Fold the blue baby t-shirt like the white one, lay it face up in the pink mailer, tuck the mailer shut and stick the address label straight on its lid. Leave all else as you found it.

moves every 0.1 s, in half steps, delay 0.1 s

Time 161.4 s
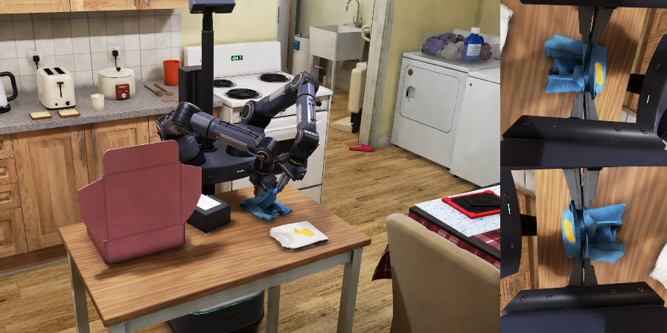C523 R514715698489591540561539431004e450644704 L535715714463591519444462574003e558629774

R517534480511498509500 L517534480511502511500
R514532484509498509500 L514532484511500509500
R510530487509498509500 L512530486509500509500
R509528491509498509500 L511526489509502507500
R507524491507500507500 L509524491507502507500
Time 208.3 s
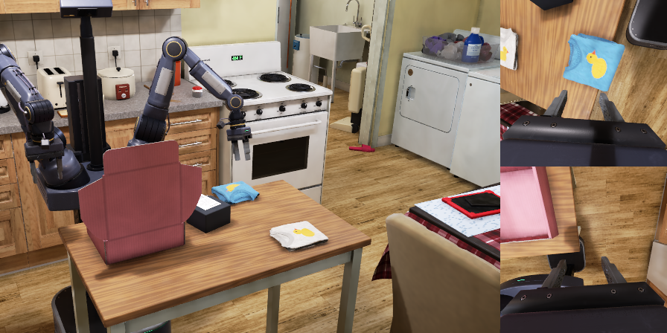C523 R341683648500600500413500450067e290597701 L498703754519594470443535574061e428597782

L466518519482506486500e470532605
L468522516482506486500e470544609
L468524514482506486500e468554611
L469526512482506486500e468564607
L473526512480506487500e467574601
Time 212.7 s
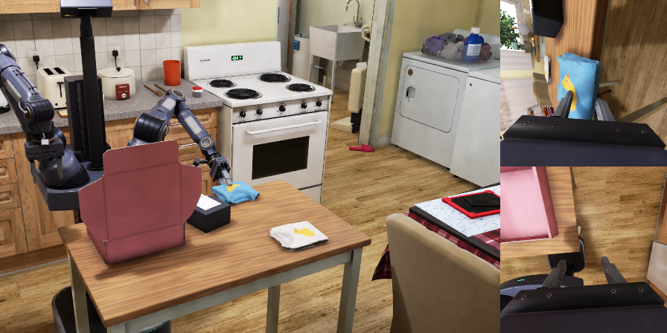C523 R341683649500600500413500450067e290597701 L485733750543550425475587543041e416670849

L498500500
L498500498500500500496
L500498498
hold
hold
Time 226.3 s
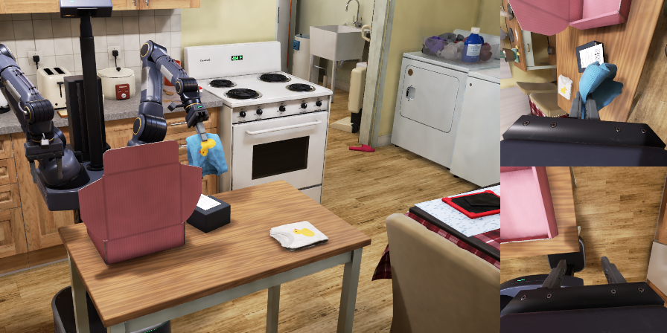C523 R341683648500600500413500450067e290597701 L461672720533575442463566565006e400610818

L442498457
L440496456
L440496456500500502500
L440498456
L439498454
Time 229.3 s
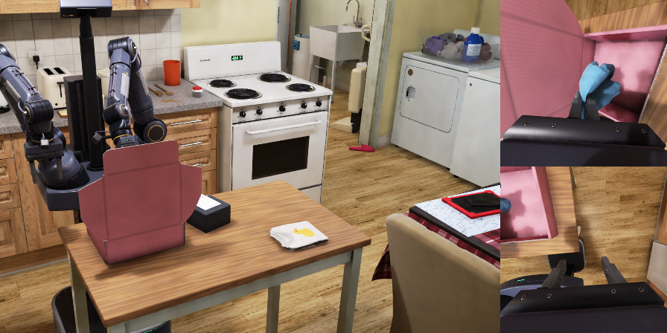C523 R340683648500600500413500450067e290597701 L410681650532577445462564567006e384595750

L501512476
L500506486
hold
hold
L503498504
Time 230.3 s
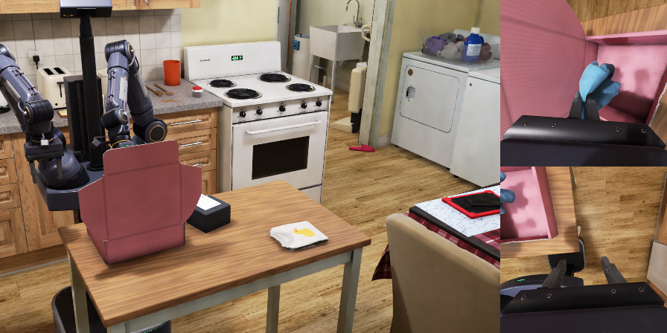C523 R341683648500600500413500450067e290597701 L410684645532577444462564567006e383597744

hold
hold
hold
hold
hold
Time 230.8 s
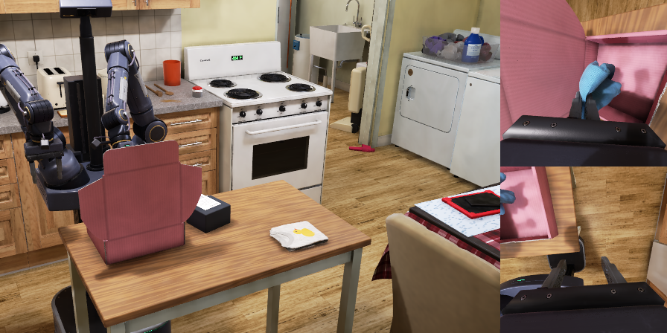C523 R341683648500600500413500450067e290597701 L410684645532577444462564567006e383597744

hold
hold
hold
L507500493
L514502482
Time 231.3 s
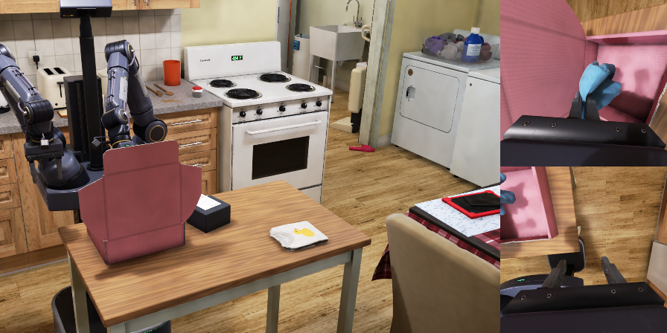C523 R341683648500600500413500450067e290597701 L410684645532577444462564567006e383597744

L517506476
L517508476
L517510476
L517510478
L515512480e500510472
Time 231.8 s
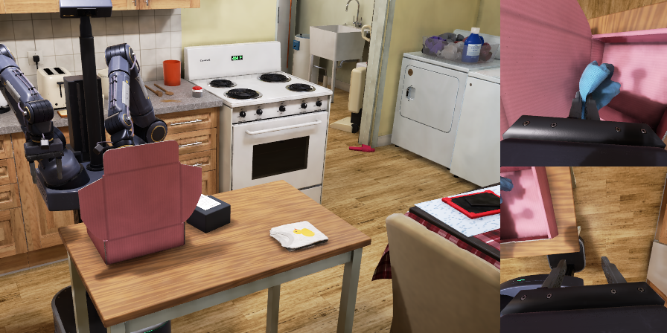C523 R341683648500600500413500450067e290597701 L414686638532577444462564567006e384599737

L514516482e498512472
L512516484e499512474
L511520489
L505522495
L500524502
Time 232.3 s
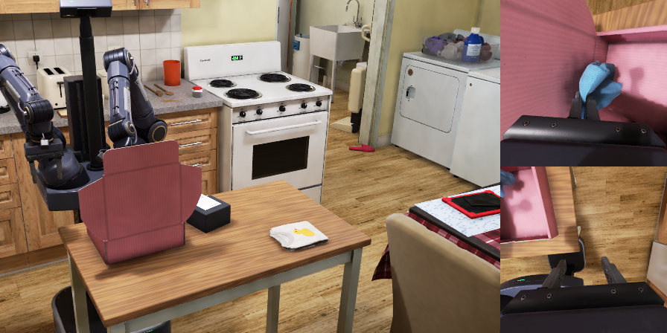C523 R340683648500600500413500450067e290597701 L417691633532577445462564567006e384601730

L495528511
L492532517
L489534522
L487534526
L487530526
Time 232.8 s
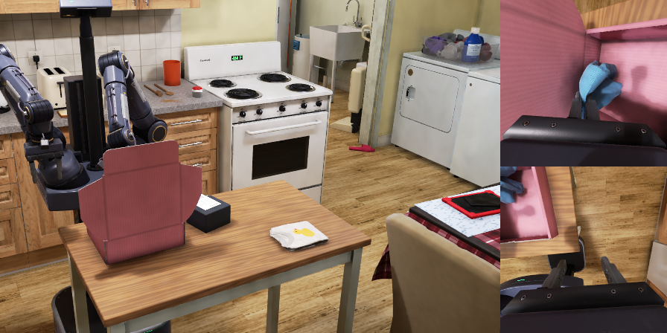C523 R340683648500600500413500450067e290597701 L415699636532577444462564567006e381604727

L487528526500500502500
L486528528
L484528530
L484524530
L484524532
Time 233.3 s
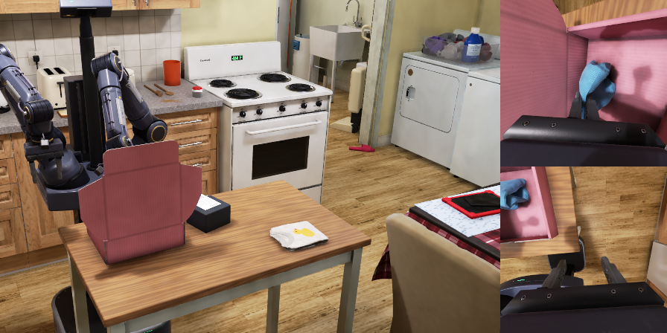C523 R340683648500600500413500450067e290597701 L412707643531577444462564567006e375606728

L486524530
L486524528502500502500
L485522526504500503500
L487522526506500503500
L487522524509500505500
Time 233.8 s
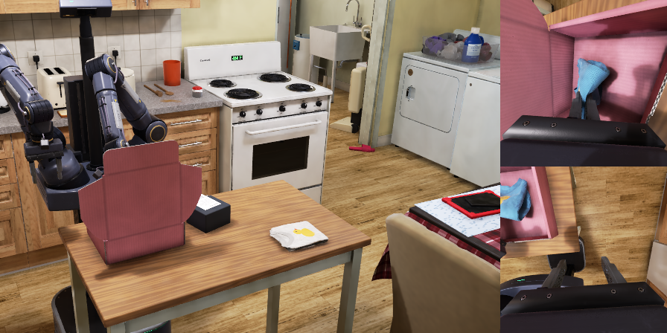C523 R340683648500600500413500450067e290597701 L408713650530578446461562568006e369608729

L489520524509500505500
L491518523507500505500
L489518524506500503500
L490516519506500503500
L490514517506500503500
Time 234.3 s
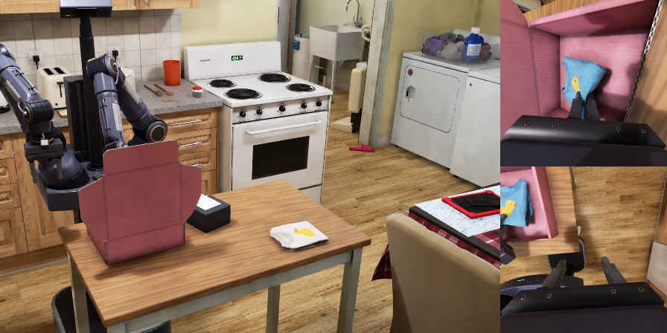C523 R341683648500600500413500450067e290597701 L405718655528583451459556572006e370608728

L492512515504500503500
L494510515504500503500
L497506510
L499502506
hold
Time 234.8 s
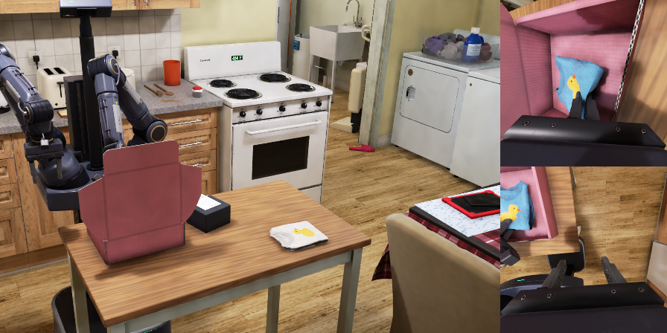C523 R340683648500600500413500450067e290597701 L403721658526585454458552574006e372607727

hold
hold
hold
L503498504
L503498506
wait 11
L499502504502500502500
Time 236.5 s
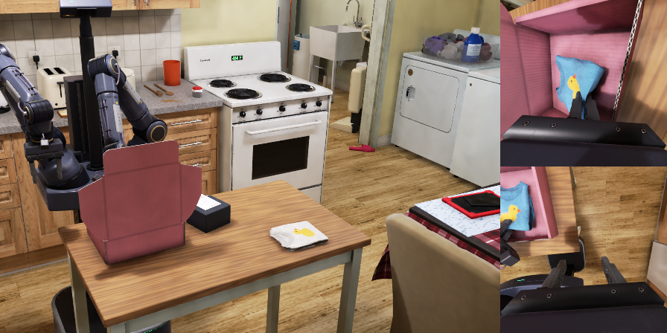C523 R340683648500600500413500450067e290597701 L404721658526585454458552574006e372607727

L499506504507500505500
L499510506511500507500
L499512506513500508500
L497514506515500510500
L497512506515500510500
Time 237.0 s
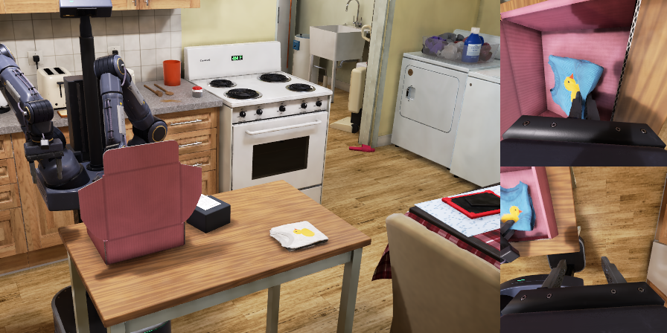C523 R340683648500600500413500450067e290597701 L403724659522590462456544578006e378606725

L499510504513500508500
L499508504509500507500e519502487
L499504504e505502493
L499500504502500502500
L501500504
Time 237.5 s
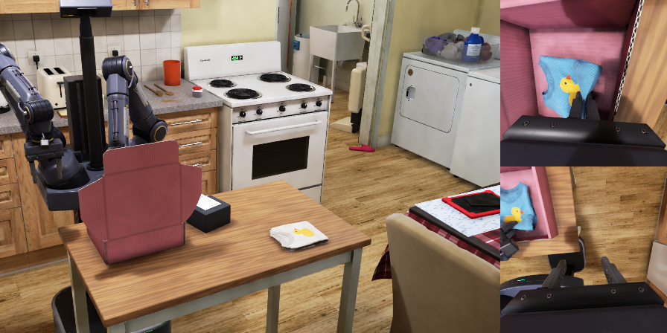C523 R340683648500600500413500450067e290597701 L402726659517594469453535581006e385606721

hold
hold
hold
L500498502500500500518
hold
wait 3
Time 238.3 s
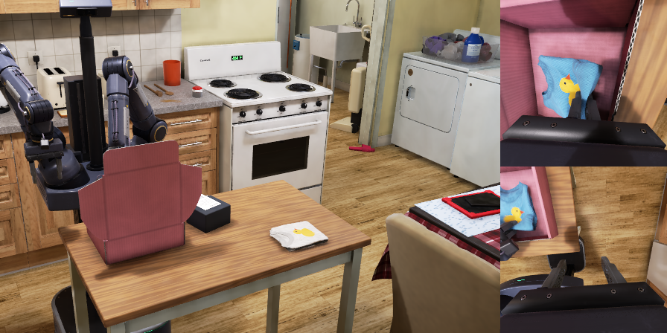C523 R340683648500600500413500450067e290596701 L402726659517594470453534581015e386606721

hold
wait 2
L499488506
L497476510
L496466513500500498500e488486532
L496462513e480486535
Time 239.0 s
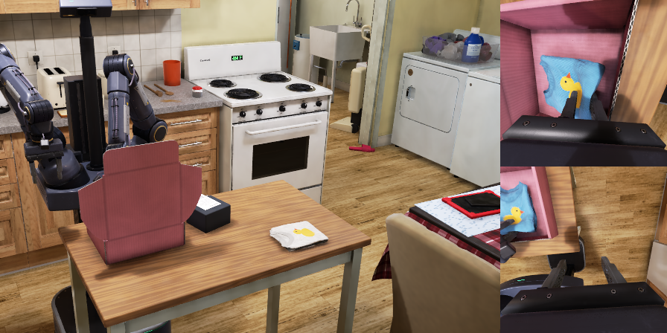C523 R340683648500600500413500450067e290596701 L402723660517594470453534581024e386605723

L494456513e483484539
L496452513e487482542
L500448514e488482546
L502444516e490482550
L502444518e492484549
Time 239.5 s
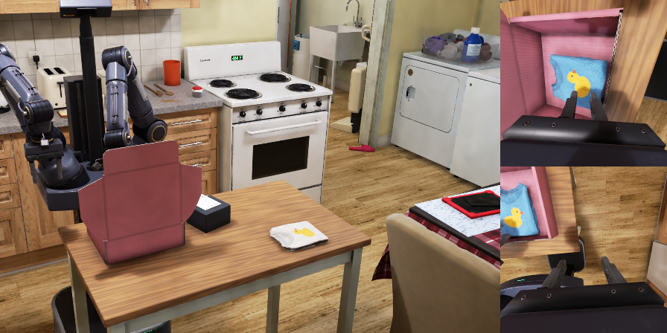C523 R341683648500600500413500450067e290597701 L401711663517594470454535582024e382600734

L504446518500500500504e500484546
L509448519e510484545
L513454522500500500508
L520458528
L528458529500500500504
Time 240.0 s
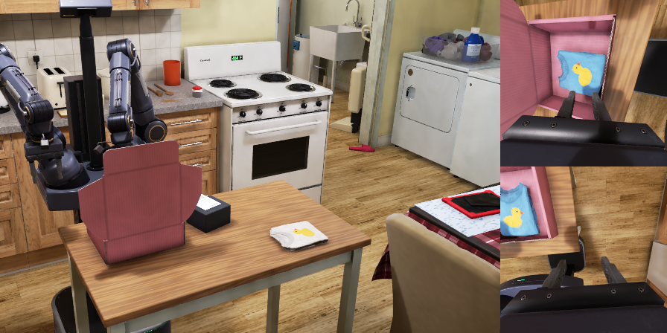C523 R340683648500600500413500450067e290597701 L403698668517594470454535582032e384596746

L534462530
L536466531500500500503
L538470531
L541474533502500498503
L540478529
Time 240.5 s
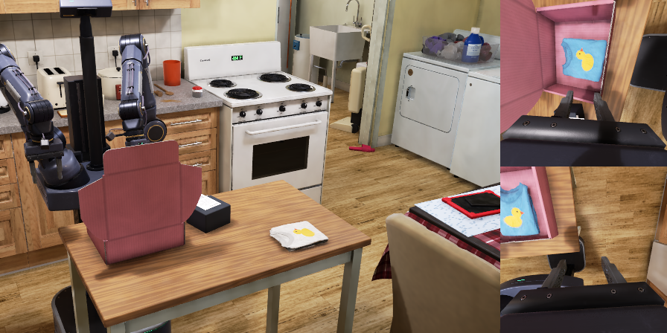C523 R341683648500600500413500450067e290597701 L412689675517594470454534582042e392592758

L538480529500500500500
L536484526
L529490522
L518494514
L507498507500500498503
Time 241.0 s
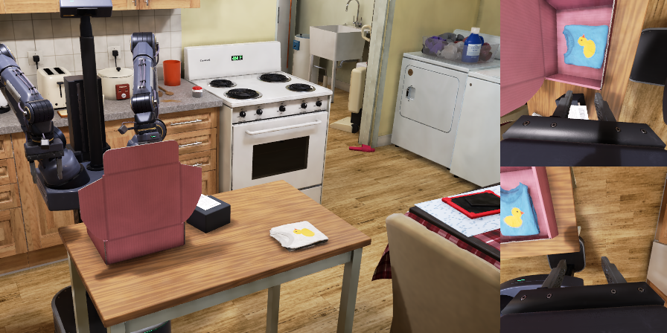C523 R341683648500600500413500450067e290597701 L421685681517594470454534582042e401591765

L500498502
L498498500500500500500
hold
L500500502
hold
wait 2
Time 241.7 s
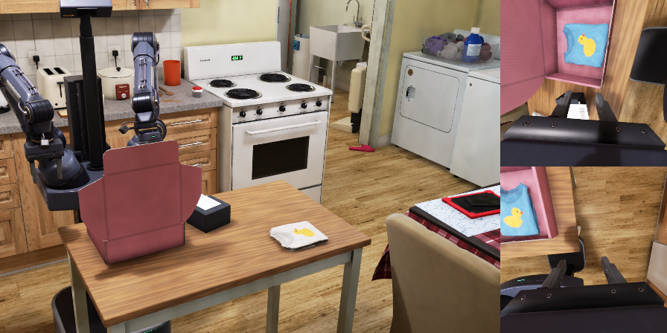C523 R341683648500600500413500450067e290597701 L422685681517594470454534582045e401591766

R513498504 L507496505
R527500506 L515492508
R540500509 L521490507502500502500
R543500508500500500503 L523490507
R545502508 L525490509
R546504510 L526488511502500500497
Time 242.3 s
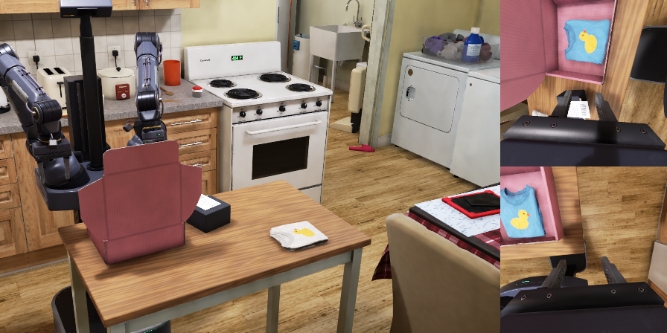C523 R348683649500600500413500450067e295596699 L425684682516594471454533582045e404591767

R550506512 L527484508502500502497
R552506509 L529482508
R554510509 L529482506
R554512509500500498503 L527482506502500500500
R556512511 L529478506504498501500
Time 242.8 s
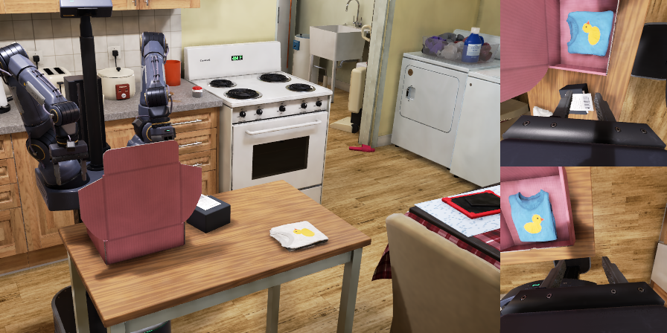C523 R361685651499600500413500450070e305594695 L433680684515595472453532583042e409591770

R558514508 L529476506
R558516508 L529474504502500502500
R558518508498500500503 L529474504502500502497
R556520509 L527472503502500502500
R554522509 L524472501502500502500
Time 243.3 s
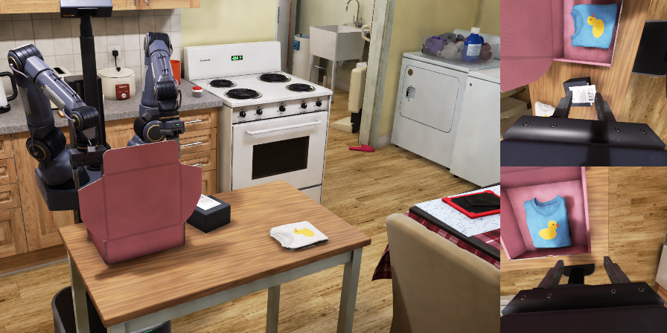C523 R376689652500600500413500450076e319594692 L440674684514596475453529583042e413592771

R553524507 L522472499
R551524505 L522470495504500501500
R551528505 L523466491504500501500
R551532503 L522464483504500501500
R553538503 L525460475504500501500
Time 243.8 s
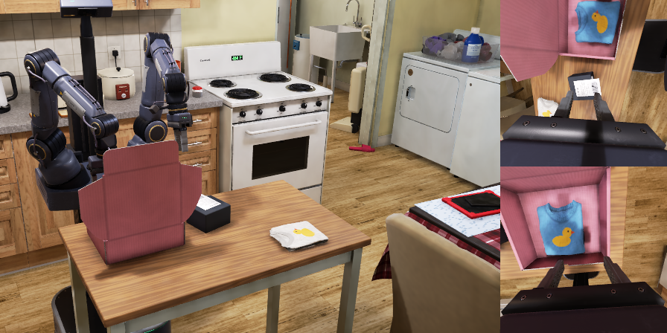C523 R390696654499600500413499450076e333597689 L447667683512597478452525584039e413592768

R553544503 L526458466506500503500
R547548502 L525458462
R540548501 L523462461504500503500
R531548502 L519466463504500503500
R522548501 L516472468504500503500e489514435
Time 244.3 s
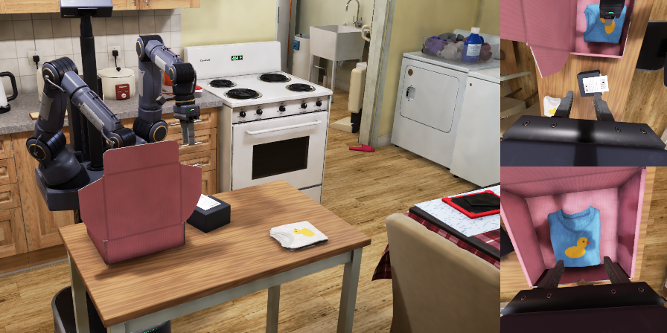C523 R403708654499600500413499450076e348603685 L454656674510598482452520585039e409592753

R512548502 L511478474
R504544501 L505484479502500500500
R500542502 L504488483502500502500
R498542500 L502488486502500502500e495510464
R498540500 L503492490502500502500e492510467
